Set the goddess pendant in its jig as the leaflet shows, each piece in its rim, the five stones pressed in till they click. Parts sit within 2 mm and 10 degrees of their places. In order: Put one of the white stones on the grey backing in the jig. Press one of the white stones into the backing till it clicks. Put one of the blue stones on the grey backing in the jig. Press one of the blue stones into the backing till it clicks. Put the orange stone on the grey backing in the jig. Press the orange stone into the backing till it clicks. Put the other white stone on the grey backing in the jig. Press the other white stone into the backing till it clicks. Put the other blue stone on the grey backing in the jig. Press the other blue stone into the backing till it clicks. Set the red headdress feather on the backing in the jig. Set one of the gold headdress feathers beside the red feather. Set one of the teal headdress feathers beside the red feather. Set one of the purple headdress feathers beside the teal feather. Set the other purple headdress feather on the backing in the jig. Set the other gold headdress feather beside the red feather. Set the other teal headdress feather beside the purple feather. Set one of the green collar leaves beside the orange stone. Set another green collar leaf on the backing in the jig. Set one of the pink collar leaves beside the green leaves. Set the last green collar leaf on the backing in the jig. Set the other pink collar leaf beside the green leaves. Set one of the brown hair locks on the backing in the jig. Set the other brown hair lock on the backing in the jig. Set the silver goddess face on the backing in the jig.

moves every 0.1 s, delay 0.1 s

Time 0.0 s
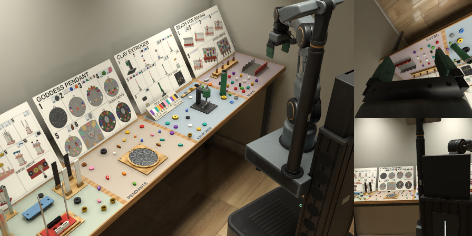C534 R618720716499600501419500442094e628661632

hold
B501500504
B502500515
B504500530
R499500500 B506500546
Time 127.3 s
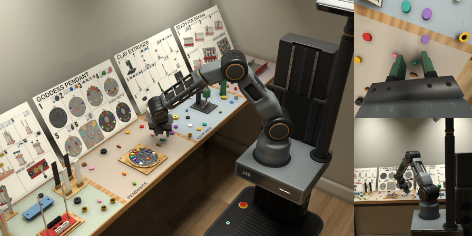C534 R482766616506591542599501485038e550675595

hold
hold
R500504499500501500492
R500508499
R500509500
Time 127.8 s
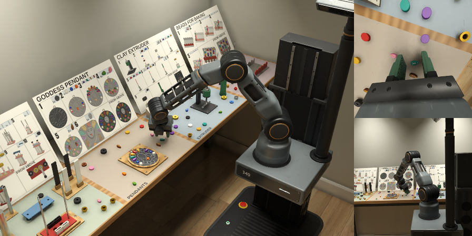C534 R482768615506591542599501484038e549676595

R500507500
R500505500
R500503500
hold
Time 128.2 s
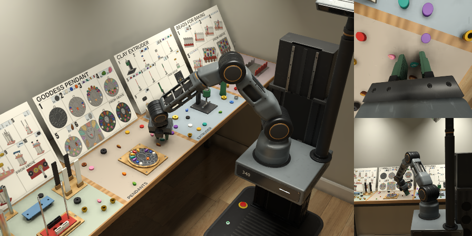C534 R482771616506591542599501484030e548677595

hold
R500500500500501500490
hold
hold
hold
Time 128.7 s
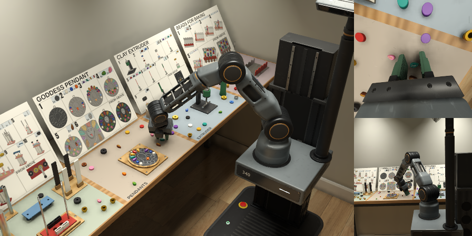C534 R482771616506591542599501483030e548677595

hold
hold
hold
R500500500500499500497
R500500500500499500496
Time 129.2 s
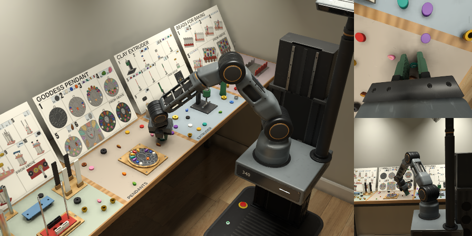C534 R482771616506591542599501484021e548677595

R500500500500500500508
hold
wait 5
R500495499
R500489499500501500500
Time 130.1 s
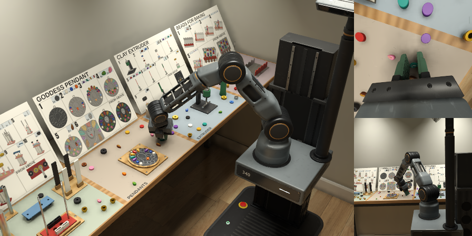C534 R482769615506591542599501484021e548677595

R499481498500504500500
R497476496500509500500
R494478490500518500500
R491485485500526500500
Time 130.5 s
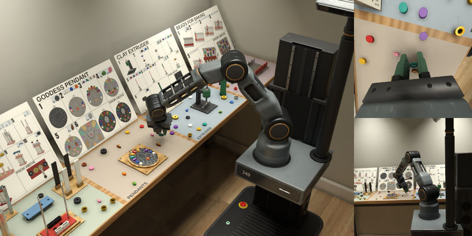C534 R481761613512591540595501470021e549676594

R488493481499533500500
R487498478499537500500
R486501477500539500500
R486501476500539500500
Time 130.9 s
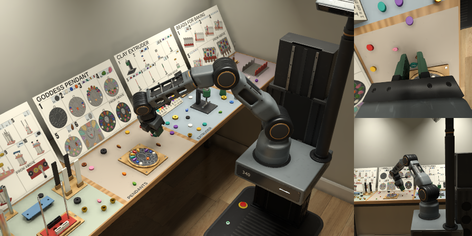C534 R475759604530591528567500426021e539685593

R485500475499539500500
R484500475499538500500
R485502478499534500500
R487504481500530500500
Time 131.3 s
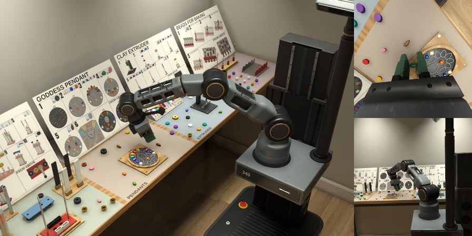C534 R469759593541591507518499402021e531696593

R490508486500522500500
R494511491499514500500
R497511496
R499508499500502500500
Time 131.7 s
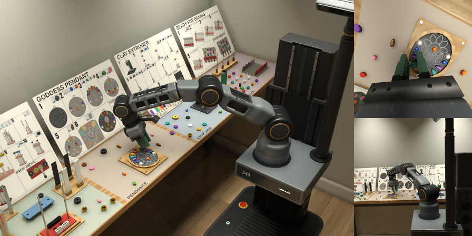C534 R466763589542591497495499400021e528701593

R500505500
hold
hold
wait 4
R500503500
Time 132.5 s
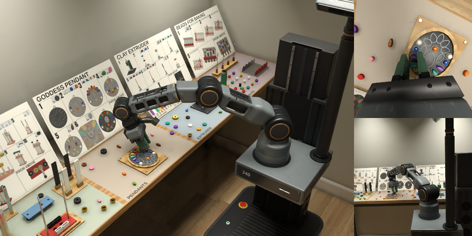C534 R466764589542591497494499400021e528701593

R500506500
R500506500
R500505500
R500504500
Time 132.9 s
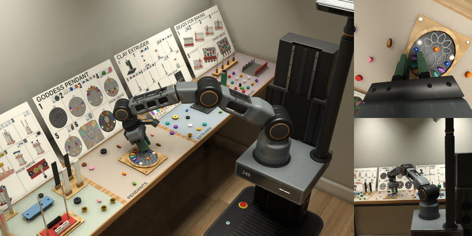C534 R466767589542591497494499400021e527702593

R500503500501500500510
R500501500501500500503
hold
hold
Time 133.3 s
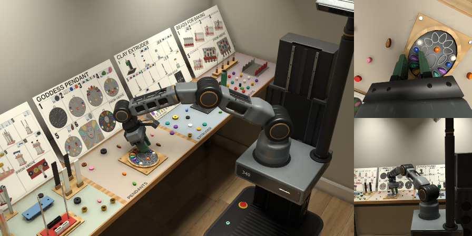C534 R466767589542591498494500400025e527702593

hold
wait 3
R500495500
R500489501499500500500
R501478502
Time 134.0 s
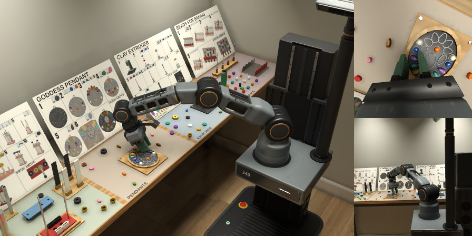C534 R466766589542591498494500400024e528702593

R502470505500501501504
R507465513500503501500
R513466524500506501500
R519473537500509501500
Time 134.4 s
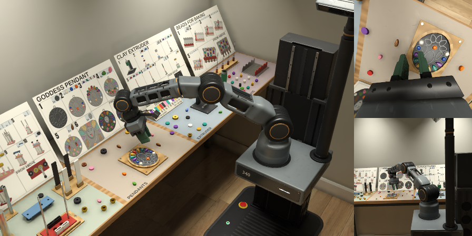C534 R469751595540591495490499401028e532694596

R523483545500512501500
R526492551500513501500
R527498553501513502500
R528500553501514502500
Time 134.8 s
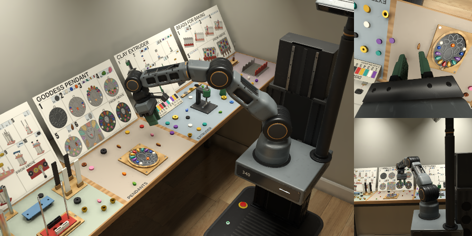C534 R478747613537592489474499403028e542683606

R528500554501514501500
R527500553501513501500
R526501553501513502500
R527501554501514502500
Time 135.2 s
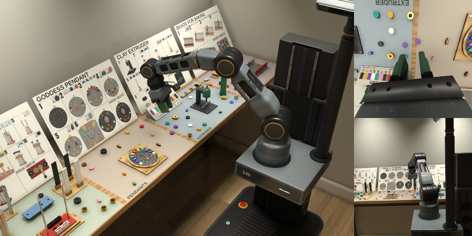C534 R489747637532593482455499411028e550679616

R527501554502514501500
R527500554502513501500
R526500554502513501500
R526501554502514501500
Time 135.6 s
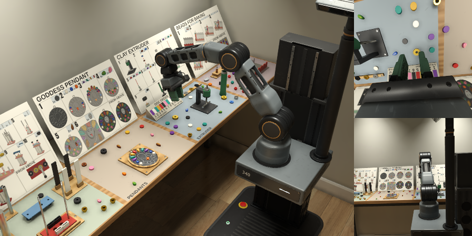C534 R500747660525594478437499422028e555680626

R527501554502514501500
R527500554502513502500
R526501553502513501500
R526504554502513501500
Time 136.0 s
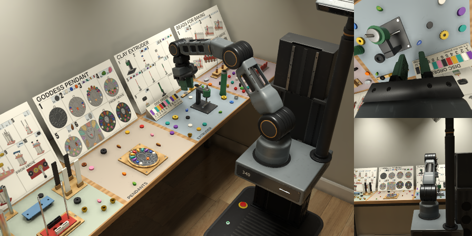C534 R513748687518595476421499438028e559684637

R526508555502514501500
R526514555502514501500
R525521553502513501500
R523527548502512501500
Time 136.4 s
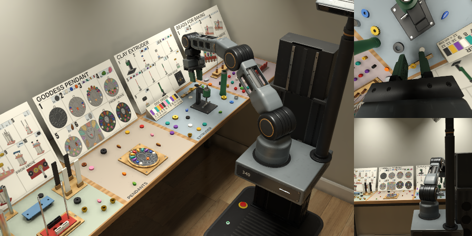C534 R524753711511596475410499456028e562698652

R519530541502510500500
R513528529501507500500
R507524518501504500500
R503516508501502500500
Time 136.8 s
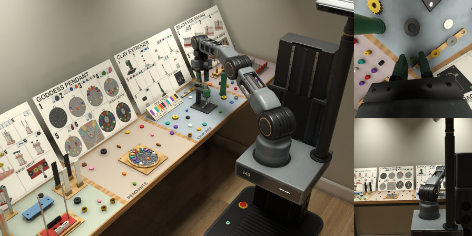C534 R530764724508596475406499466028e564714661

R500509502
R499505500
R499503500
hold
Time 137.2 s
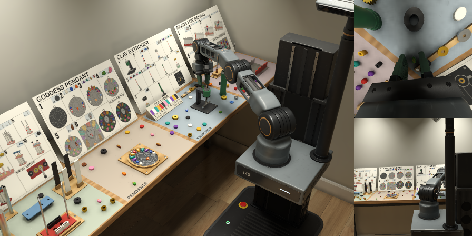C534 R530768725508597475406499467028e564716662

R500501500
hold
hold
hold
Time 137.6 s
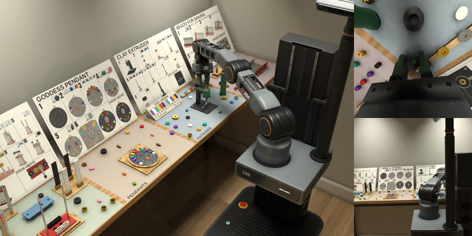C534 R530768725508597475406499467028e564716662

R501502499500501500492
R501505498501501500500
R501507499501501500500
R500506499
R500505500
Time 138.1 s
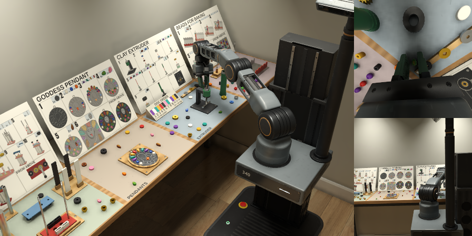C534 R530770724507597476405499468020e564714661

R500503500
hold
hold
R500500500500500500490
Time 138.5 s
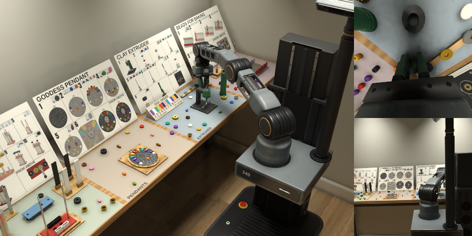C534 R530771724507597476405499468020e564714661

hold
hold
hold
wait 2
R500500500500500500497
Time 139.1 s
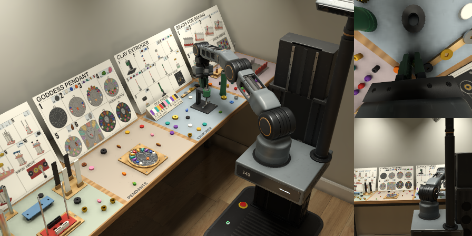C534 R530771724507597476405499468011e564714661

hold
hold
R500495500
R500488500
R500478500
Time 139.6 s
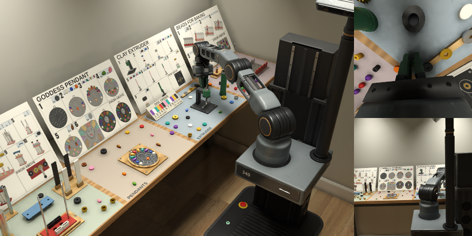C534 R530769725507597476405499468011e564714661

R500469499
R498460494
R495456488500499500500
R491458476500497500500
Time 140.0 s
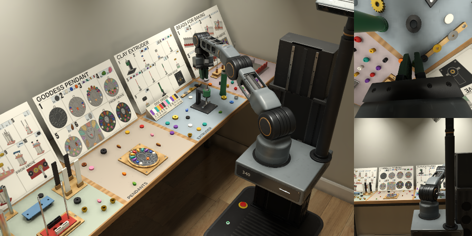C534 R529753722507597476405499468011e565708659

R488462466500496500500
R485471457500495500500
R482481452499494499500
R481490448499494499500
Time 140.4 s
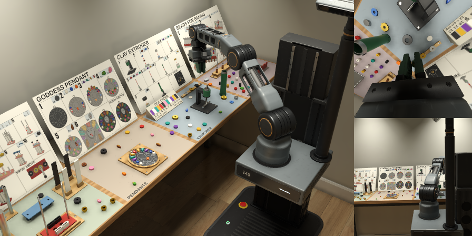C534 R523741704510597477408500461011e565688645

R481496448500494500500
R481500449500494500500
R481500450499495500500
R481500449499495500500
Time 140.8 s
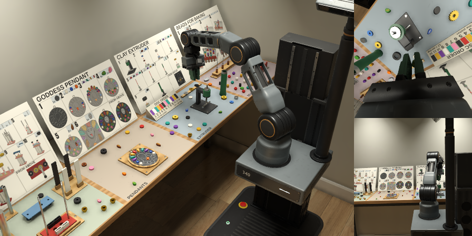C534 R516740682512597478412500453011e565677631

R482499449499494500500
R481500449500494500500
R481500450500494500500
R481499450499494500500
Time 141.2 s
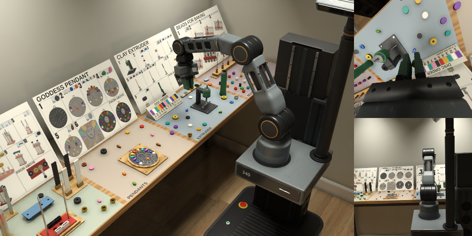C534 R508740660514597479416500445011e565671620

R481499450499494500500
R481500450500495500500
R481500449500495500500
R481500449499494501500
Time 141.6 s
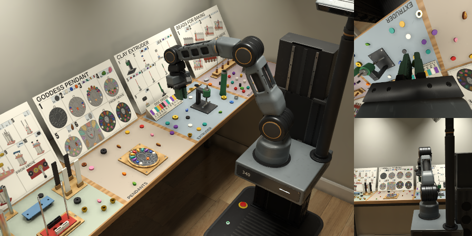C534 R500740638516597480421500439011e565669611

R481500449499494501500
R481500450499494500500
R481500450499494500500
R481502449500495500500
